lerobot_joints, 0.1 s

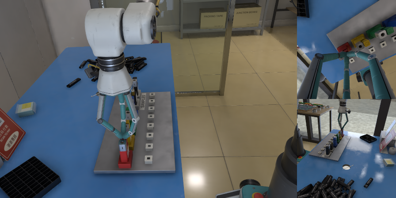R joints 103 11 -100 103 92 -80 -127, 533 109 106, 0 0 -100, -78 -62 0, 0, tips 0 -4 199, 4 3 199, -4 3 199. Torso joints 246. Base. Camera 338 584 538, 20 -82 -54, -98 -20 -6
{"j1.pos": 102.6, "j2.pos": 10.9, "j3.pos": -100.3, "j4.pos": 103.5, "j5.pos": 92.2, "j6.pos": -79.7, "j7.pos": -126.6, "grip.pos": 0, "thumb_x.pos": 0.0, "thumb_y.pos": -3.8, "thumb_z.pos": 198.8, "index_x.pos": 3.6, "index_y.pos": 2.9, "index_z.pos": 198.9, "middle_x.pos": -4.4, "middle_y.pos": 2.7, "middle_z.pos": 198.8, "t1.pos": 246.0, "forward.pos": 0.0, "left.pos": 0.0, "turn_left.pos": 0.0}

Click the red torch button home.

{"j1.pos": 103.7, "j2.pos": 14.4, "j3.pos": -99.4, "j4.pos": 105.9, "j5.pos": 93.4, "j6.pos": -80.8, "j7.pos": -127.8, "grip.pos": 13, "thumb_x.pos": 0.0, "thumb_y.pos": 13.3, "thumb_z.pos": 192.4, "index_x.pos": -17.6, "index_y.pos": -10.7, "index_z.pos": 189.1, "middle_x.pos": 16.8, "middle_y.pos": -9.7, "middle_z.pos": 189.1, "t1.pos": 245.9, "forward.pos": 0.0, "left.pos": 0.0, "turn_left.pos": 0.0}
